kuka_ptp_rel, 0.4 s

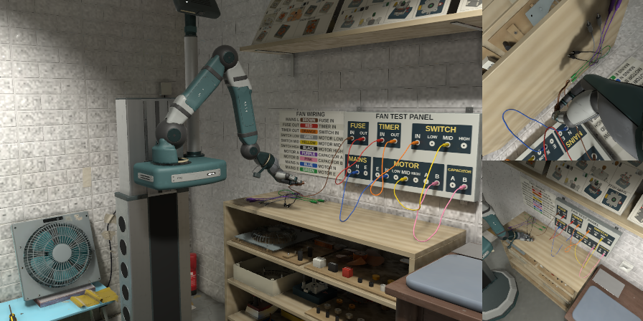R joints -70 31 139 -46 -106, 260 453 135, 80 52 -31, -60 61 -52, 2, tips 16 34 124, 16 57 126, 7 45 64. Torso joints 660. Base. Camera 1421 -799 457, -76 63 -14, 64 77 -1

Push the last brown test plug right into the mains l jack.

PTP_REL {A1 -0.10, A2 -0.10, A3 0.04, A4 0.04, A5 0.01}
GRIP(0.0)
SET_base({forward -15.8, left 0.0, turn_left -0.13})
